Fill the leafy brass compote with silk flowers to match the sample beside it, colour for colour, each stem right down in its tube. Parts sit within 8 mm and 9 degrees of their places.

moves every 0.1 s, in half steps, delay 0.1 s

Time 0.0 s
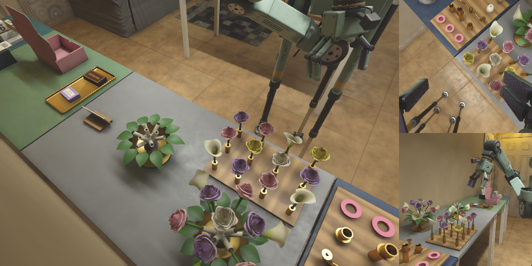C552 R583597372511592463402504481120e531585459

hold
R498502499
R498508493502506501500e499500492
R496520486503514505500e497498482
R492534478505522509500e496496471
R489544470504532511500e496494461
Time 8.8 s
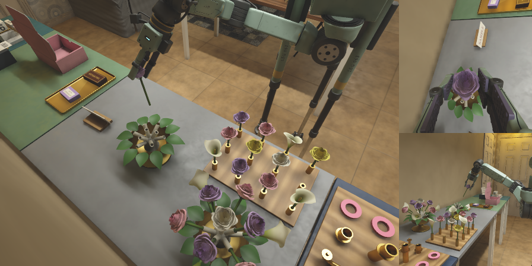C552 R445613398445582483534540585045e527606471

R465564489
R489544485500502500500
R503520487
hold
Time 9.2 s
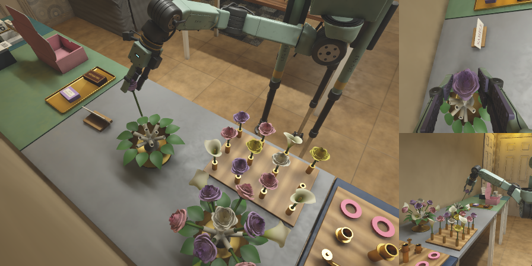C552 R441623396445582484536540584045e526611469

hold
hold
R502506494499502502500
R505516488
R504522485
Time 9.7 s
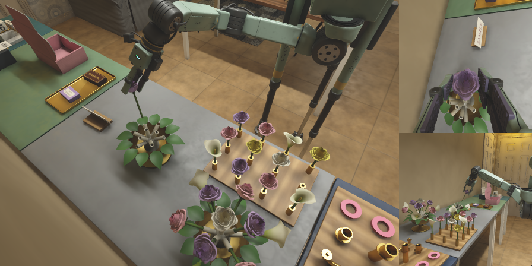C552 R441624395444582485537541584045e526612469

R504520485
R506520487
R506520490
R502512494
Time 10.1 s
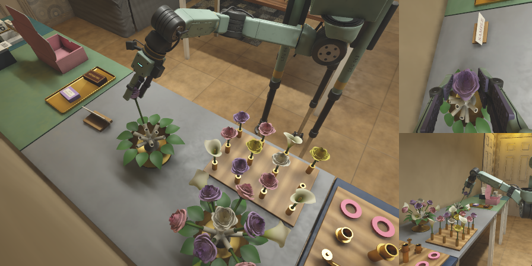C552 R442629392444582484537541584045e525614469

hold
hold
hold
R504512493
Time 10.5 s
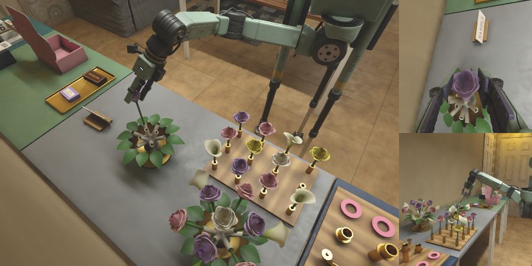C552 R442630391444582485537541584045e525614469

R506522487
R507528482
R507524485
R506520490
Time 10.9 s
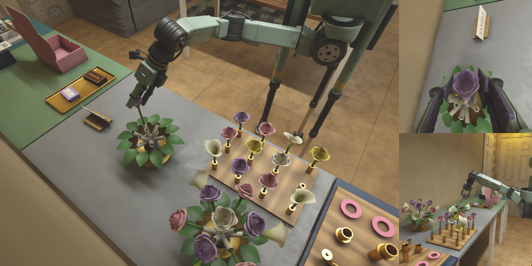C552 R444634388444582485537541584045e525616468

R504514493
hold
hold
R500504497501500498531
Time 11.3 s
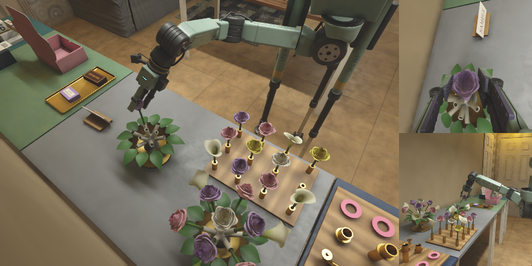C552 R444636388444581485537541583045e525617468

hold
R500502497500500500500
hold
hold
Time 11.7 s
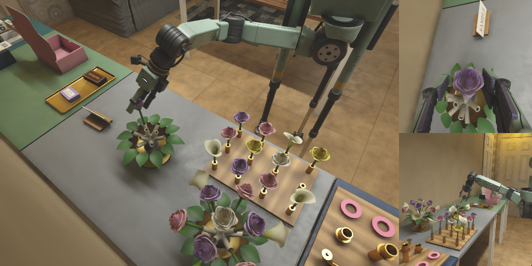C552 R444636387444582485537541584069e525617468

hold
hold
hold
R505492504
R512478507
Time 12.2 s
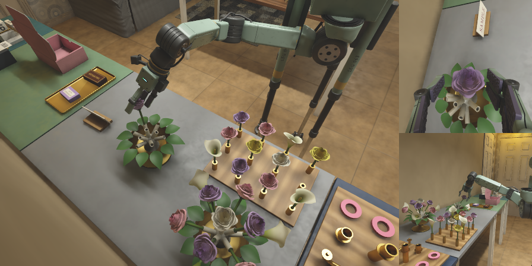C552 R444636388444582485537541584076e525617468

R528456507
R548436509500498500500
R569430498502492501500
R585434485503482505500
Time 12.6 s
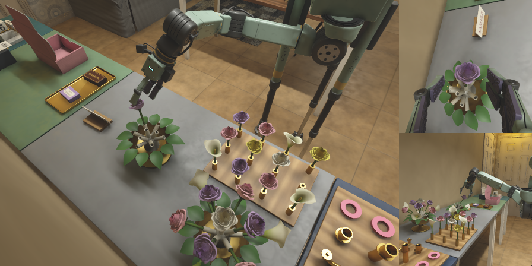C552 R454624389444581484535541584076e526612472

R593450473505474507500e509486521
R591462466505468509500e506496515
R589472459507464511500
R587478455507462511500
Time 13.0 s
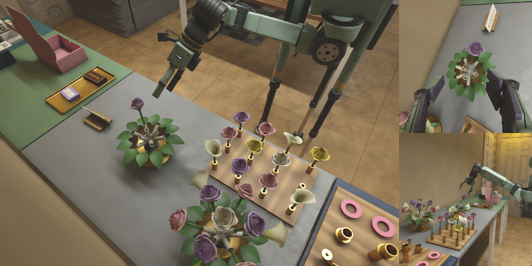C552 R473615382442578474513539591076e528610475

R587484453507462511500
R588488451507460511500
R589490449507460511500
R586492450505462509500
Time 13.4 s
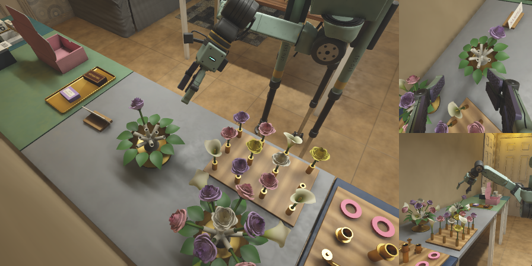C552 R491612373445574463484535592076e528609475

R586494447505462509500
R582498449507462511500
R583498447507462511500
R585500448505462509500
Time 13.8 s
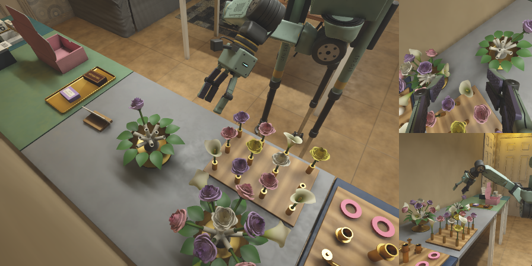C552 R509611361451572451457528586076e527608471

R582502449505462509500
R582506446507462511500
R583508444507464511500
R583510444505462509500
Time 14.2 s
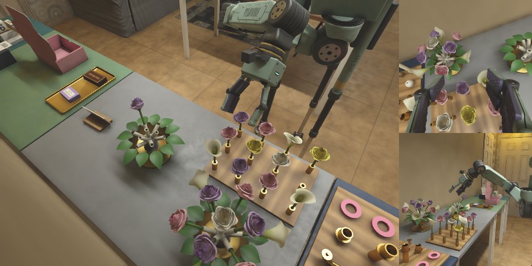C552 R526612350459571443433520572076e525607463

R582512443504462511500
R579514443505462512500
R580518442507462511500
R576524444507462511500
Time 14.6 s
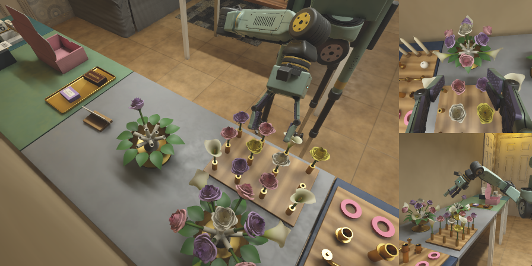C552 R543615339470571436415511552076e523605452

R574530439505462509500
R570538438505464509500
R565550437505468509500
R554564438504474508500
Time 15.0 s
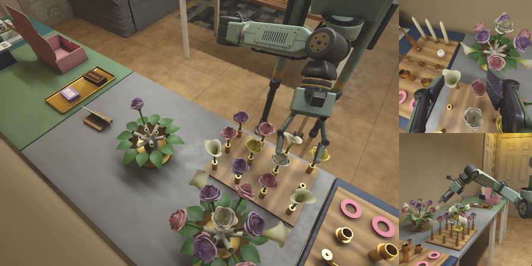C552 R558623326482572433404502528076e523607439

R535564451502484504500
R516550469
R503530484
hold
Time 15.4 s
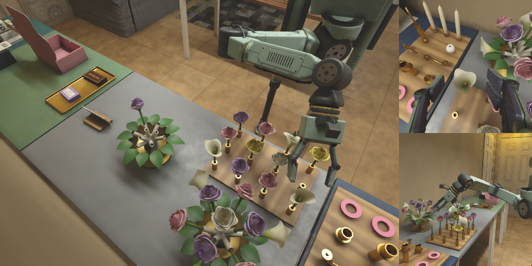C552 R563634318485572432402500521076e523611432

hold
R499500502
hold
R498504499
R498510496
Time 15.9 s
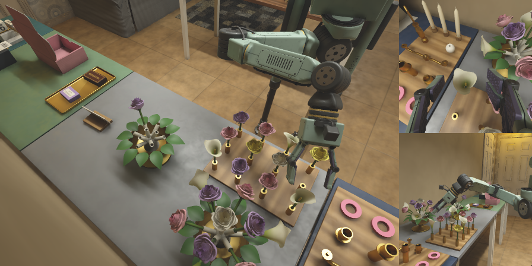C552 R563634318485572432402500521076e523611432

R496522492
R496536486499500502500
R494546479
R495546475
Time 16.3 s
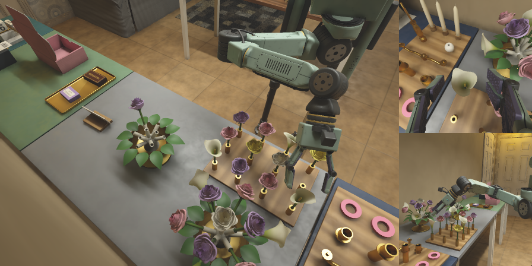C552 R562640316485572432402500521076e522615431

R495538478
R497526485
R496514492
hold
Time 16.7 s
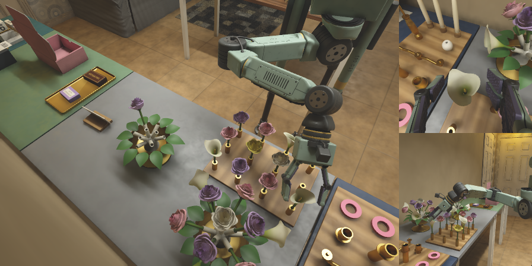C552 R561647312485572432402500521076e523618428

hold
R500500500500500500470
hold
hold
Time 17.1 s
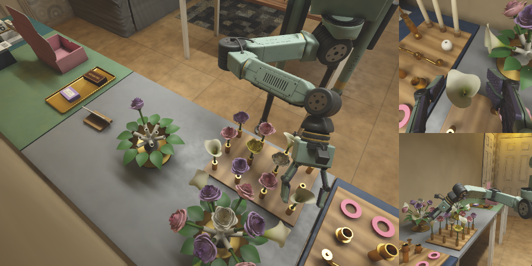C552 R561647311485572432402500521074e523618428

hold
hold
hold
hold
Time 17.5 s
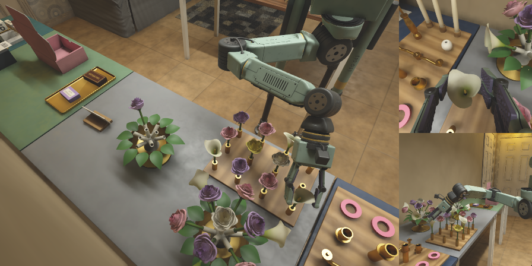C552 R561647311485572432402500521054e523618428

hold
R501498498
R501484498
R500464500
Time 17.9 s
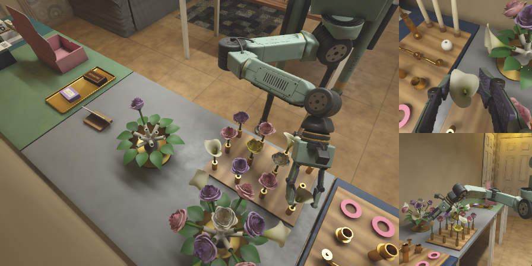C552 R561647311485572432402500522048e523618428

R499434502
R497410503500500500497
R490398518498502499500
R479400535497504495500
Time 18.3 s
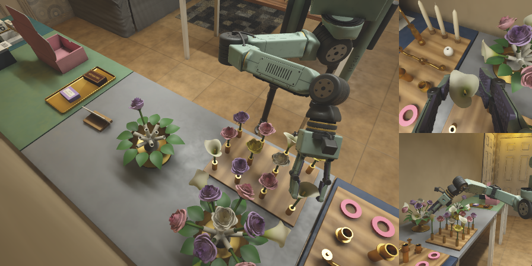C552 R561632312485572432402500522050e523609428

R462412554494506492495
R449432570491508489500
R439446582487510487500
R435460587484512484500
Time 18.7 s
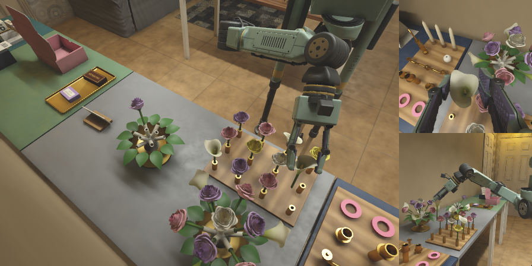C552 R553615324486569429404507526047e522609444

R430472587483516483500
R428480586484516482500
R424486588486514483500
R421492588486514483500
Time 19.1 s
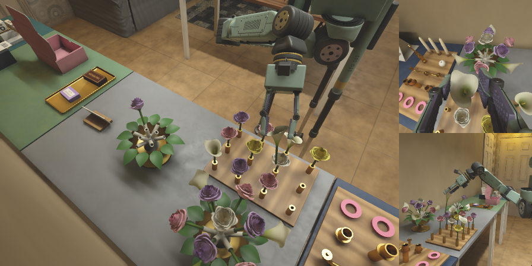C552 R538609342486562423409522534046e524621465

R422498584486514483496
R421500582486516483509
R419502581484516484500
R419504581483514483490
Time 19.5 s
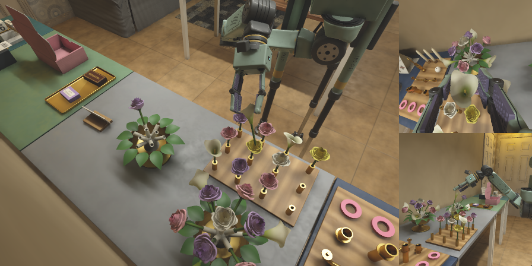C552 R521608360485555418416537540046e531635481

R416508578484514482509
R413512579486516483500
R416514576486516483500
R414516574486516483500
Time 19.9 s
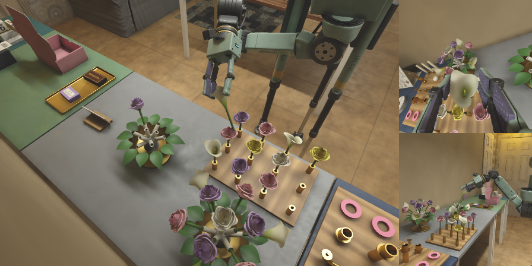C552 R504610377482547413427552543047e538647489

R414518572486514483500
R410520573484516484500
R410520571484516484500
R411522569486516483500
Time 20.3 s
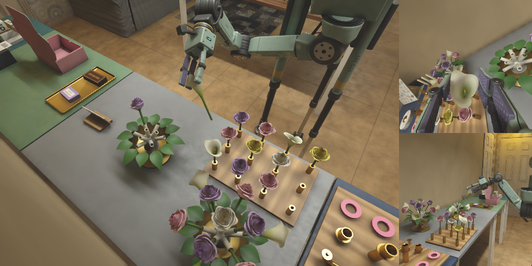C552 R485614392478539411438566544047e543655492

R409526565486514483500
R408528564484516484500
R405530561483516483500
R406532560484516484500
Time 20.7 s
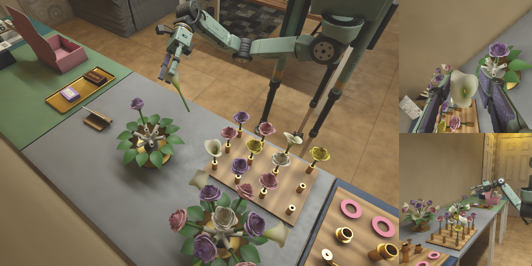C552 R466619406473532409452577541047e544658491

R405534554486516483500
R404538550486516483500
R403542541486514486500
R404550534489512488500
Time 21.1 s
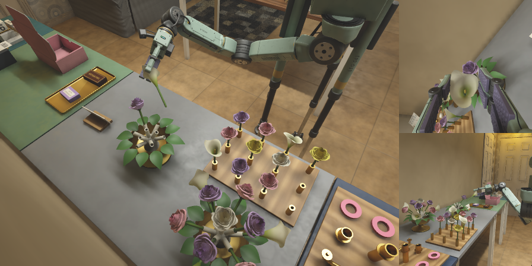C552 R446627417468525409466587536047e541657488

R414556512492510491500
R427560494495508493500
R457548477
R488528474500504500500
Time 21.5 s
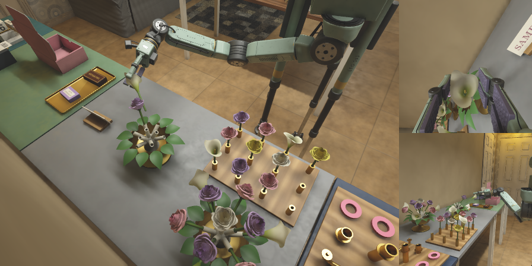C552 R429639419465522409474591532047e536655480

R501512480
hold
hold
hold
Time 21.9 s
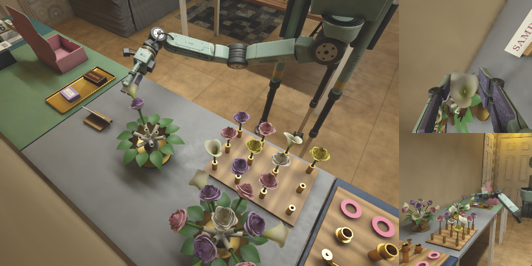C552 R429641416463522410474591533047e537656480

R506504490500498500500
R510508482
R511510478
R510508479
R508510481
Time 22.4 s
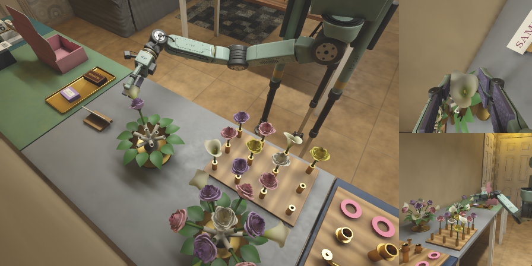C552 R431643413464522409474591533047e538659479

R510512479
R511512475
R512512473
R511512475
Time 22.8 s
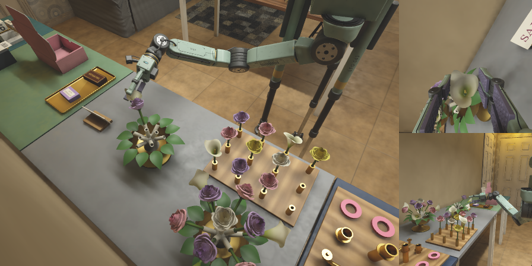C552 R433645408464523409474591533047e539662478

R509512476
R508508481
R506506487
R504504493
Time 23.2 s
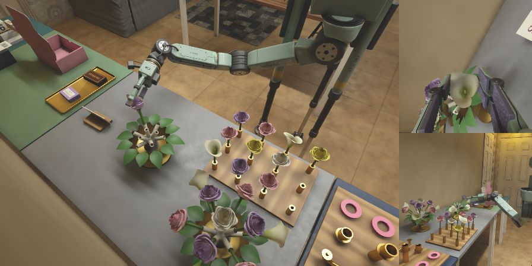C552 R434647404464522410474591533047e540664478

hold
hold
hold
R502502494500498497529
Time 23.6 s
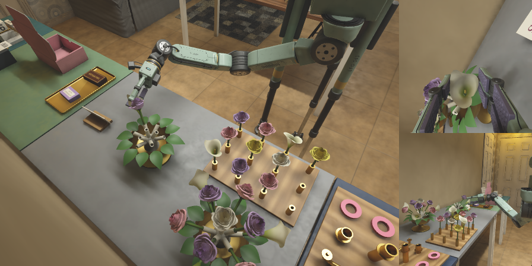C552 R434647404463522410474591533047e540664478

hold
hold
hold
hold
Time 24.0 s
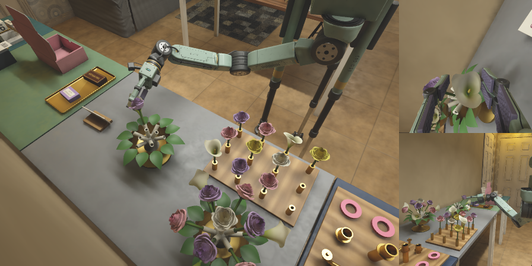C552 R435648403465523409475591533066e540664477

hold
hold
hold
R502498510
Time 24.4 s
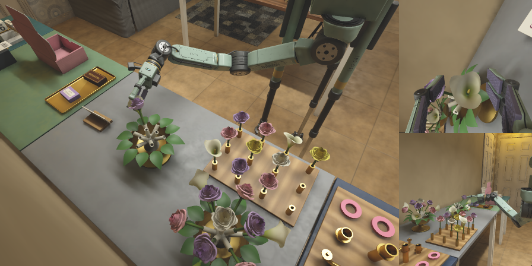C552 R435648403465523409475591533076e540664477

R508494525
R520486548502500501500
R535478571502498504500
R557470572506496508500
